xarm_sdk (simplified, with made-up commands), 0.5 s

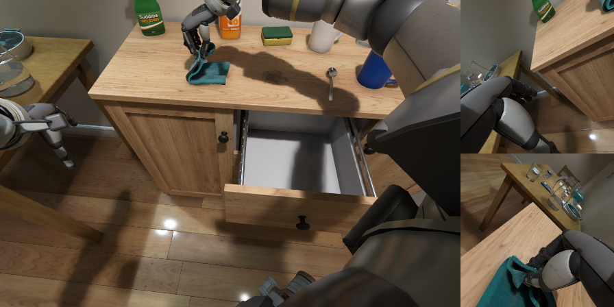R 757 -307 876, 2 2 -100, 68 73 3, 1, tips 13 29 106, 21 42 105, 4 43 106, -11 39 103, -24 40 92. L 677 40 870, 4 -1 -100, -95 30 -4, 81, tips 13 10 103, 18 -89 104, 3 -89 105, -11 -90 102, -24 -88 86. Camera 305 -45 1185, 43 -35 -83, -63 -77 0
right.set_servo_cartesian([757.0, -306.7, 876.2, 178.3, -0.1, 136.9])
right.set_gripper_position(8)
right.move_thumb(13.2, 29.1, 105.6)
right.move_index(20.6, 41.6, 105.4)
right.move_middle(3.9, 43.4, 106.4)
right.move_ring(-10.9, 38.5, 102.7)
right.move_little(-23.6, 40.1, 91.9)
left.set_servo_cartesian([677.3, 39.6, 870.5, -177.6, 0.0, -107.8])
left.set_gripper_position(850)
left.move_thumb(12.6, 10.3, 103.3)
left.move_index(17.7, -89.0, 104.3)
left.move_middle(3.4, -89.5, 105.3)
left.move_ring(-10.6, -90.1, 102.1)
left.move_little(-23.6, -87.9, 85.7)

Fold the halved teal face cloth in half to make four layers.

right.set_servo_cartesian([811.0, -245.6, 847.9, 179.8, 0.0, 136.9])
right.set_gripper_position(0)
right.move_thumb(14.3, 49.9, 97.9)
right.move_index(17.0, 31.3, 101.6)
right.move_middle(4.1, 36.4, 103.0)
right.move_ring(-10.9, 38.8, 102.2)
right.move_little(-23.5, 40.4, 91.9)
left.set_servo_cartesian([677.4, 39.7, 870.0, -177.7, 0.0, -107.8])
